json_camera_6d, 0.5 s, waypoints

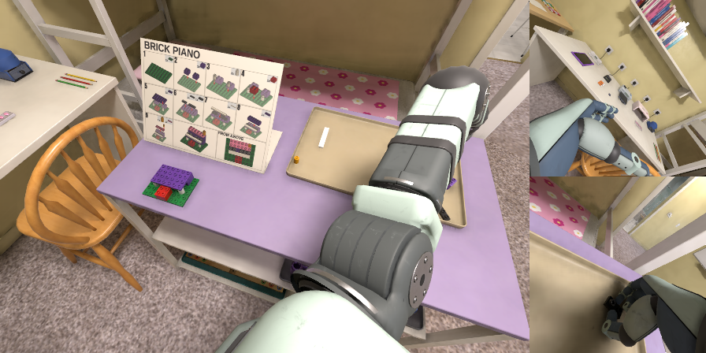R 559 -83 794, -1 60 80, 81 -47 36, 6, tips 14 25 91, 15 51 92, 5 36 62, -8 34 55. L -507 168 289, -16 -84 52, 94 -28 -18, 81, tips 13 10 103, 18 -89 104, 3 -89 105, -11 -90 102. Base. Head -47 53. Camera 589, 0 -60 -80
{"right": {"position": [0.559, -0.083, 0.794], "rotation": [-0.593, -0.647, 0.479, 0.805, -0.468, 0.365], "gripper": 0.006, "thumb": [0.014, 0.025, 0.091], "index": [0.015, 0.051, 0.092], "middle": [0.005, 0.036, 0.062], "ring": [-0.008, 0.034, 0.055]}, "left": {"position": [-0.507, 0.168, 0.289], "rotation": [-0.296, -0.463, -0.836, 0.942, -0.284, -0.176], "gripper": 0.081, "thumb": [0.013, 0.010, 0.103], "index": [0.018, -0.089, 0.104], "middle": [0.003, -0.089, 0.105], "ring": [-0.011, -0.090, 0.102]}, "base": [0.000, 0.000, 0.000], "head": [-0.827, 0.928]}

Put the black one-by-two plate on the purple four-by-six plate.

{"right": {"position": [0.559, -0.083, 0.794], "rotation": [-0.593, -0.647, 0.479, 0.805, -0.468, 0.365], "gripper": 0.000, "thumb": [0.015, 0.032, 0.088], "index": [0.016, 0.046, 0.089], "middle": [0.005, 0.036, 0.057], "ring": [-0.008, 0.034, 0.051]}, "left": {"position": [-0.507, 0.168, 0.289], "rotation": [-0.296, -0.462, -0.836, 0.942, -0.284, -0.176], "gripper": 0.081, "thumb": [0.013, 0.010, 0.103], "index": [0.018, -0.089, 0.104], "middle": [0.003, -0.089, 0.105], "ring": [-0.011, -0.090, 0.102]}, "base": [0.000, 0.000, 0.000], "head": [-0.825, 0.928]}
